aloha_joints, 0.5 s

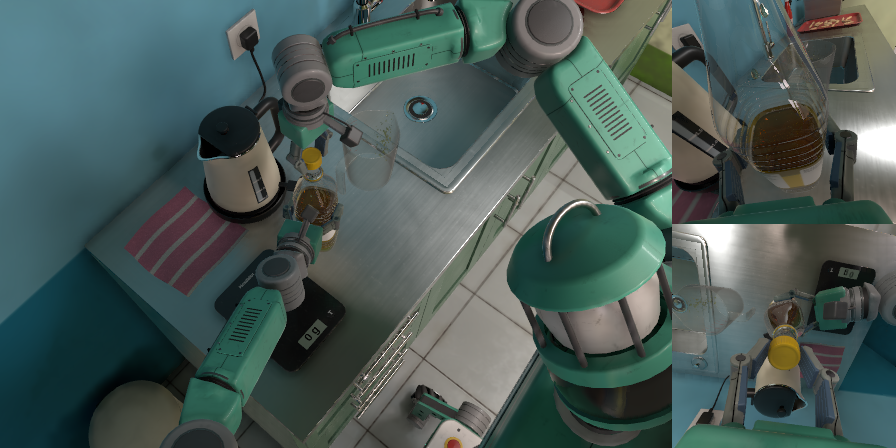R joints 115 22 73 77 -66 -88 -122, 579 -153 299, 0 0 -100, 12 99 0, 36. L joints 86 11 70 83 13 4 77, 578 -153 132, 33 -86 -38, -93 -36 0, 77. Torso joints 435. Base. Camera 184 277 1182, 29 -35 -89, -81 -59 -2
[1.495, 0.188, 1.225, 1.453, 0.222, 0.078, 1.338, 0.66, 2.007, 0.384, 1.275, 1.351, -1.156, -1.542, -2.122, 0.31, 0.435, 0.000, 0.000, 0.000]

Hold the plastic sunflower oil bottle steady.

[1.499, 0.191, 1.222, 1.456, 0.224, 0.076, 1.339, 0.63, 2.008, 0.383, 1.274, 1.356, -1.156, -1.539, -2.117, 0.25, 0.435, 0.000, 0.000, 0.000]
